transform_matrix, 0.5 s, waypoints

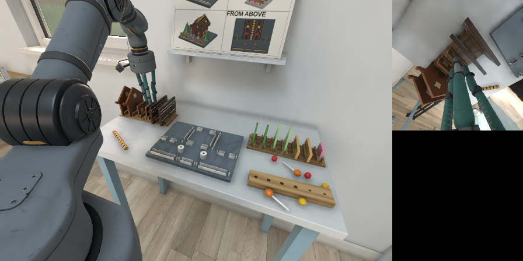R 666 250 912, 10 0 -99, 1 -100 0, 27. Base. Camera 48 -207 1248, 77 29 -56, 36 -93 1
matrix: 0.995 0.007 0.104 0.666 0.007 -1.000 0.002 0.250 0.104 -0.001 -0.995 0.912; gripper: 0.027
base: 0.000 0.000 0.000

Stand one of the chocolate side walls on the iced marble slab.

matrix: 0.994 0.016 0.111 0.668 0.016 -1.000 -0.004 0.247 0.111 0.005 -0.994 0.874
